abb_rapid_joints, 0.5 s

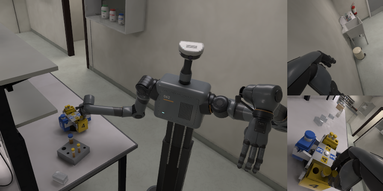R joints -20 11 58 99 -12 -82 66, 51 -716 154, 0 -1 -100, -58 -82 1, 18, tips 17 28 123, 25 62 124, 6 63 125, -14 43 56. L joints 54 93 -8 114 93 -96 39, 504 336 657, 0 0 -100, -100 0 0, 96, tips 17 13 122, 29 -106 123, 6 -107 125, -18 -107 121. Torso joints 915. Base. Camera 1189 210 1238, -79 -31 -53, -40 91 6
T_ROB_R: MoveAbsJ [-20.1,10.7,58.3,99.4,-11.8,-82.4,66.2], vmax, fine, tool0;
T_ROB_R: g_MoveTo 17.9;
T_ROB_R: Set_thumb [16.9,28.3,123.5];
T_ROB_R: Set_index [24.9,62.4,124.2];
T_ROB_R: Set_middle [5.6,62.9,124.6];
T_ROB_R: Set_ring [-13.6,43.3,56.1];
T_ROB_L: MoveAbsJ [53.7,93.0,-8.5,114.2,92.6,-96.0,38.7], vmax, fine, tool0;
T_ROB_L: g_MoveTo 96.0;
T_ROB_L: Set_thumb [16.9,12.7,121.9];
T_ROB_L: Set_index [29.1,-106.0,123.5];
T_ROB_L: Set_middle [5.6,-106.9,124.6];
T_ROB_L: Set_ring [-18.0,-107.0,121.0];
Set_torso [915.1];
Set_base [0.0,0.0,0.0];

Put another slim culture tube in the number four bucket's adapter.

T_ROB_R: MoveAbsJ [-18.4,8.7,51.7,110.2,-14.4,-89.6,64.0], vmax, fine, tool0;
T_ROB_R: g_MoveTo 47.3;
T_ROB_R: Set_thumb [16.9,15.1,123.5];
T_ROB_R: Set_index [26.1,78.5,124.3];
T_ROB_R: Set_middle [5.6,79.2,124.6];
T_ROB_R: Set_ring [-13.5,40.1,65.4];
T_ROB_L: MoveAbsJ [53.8,92.9,-8.6,114.2,92.6,-96.0,38.7], vmax, fine, tool0;
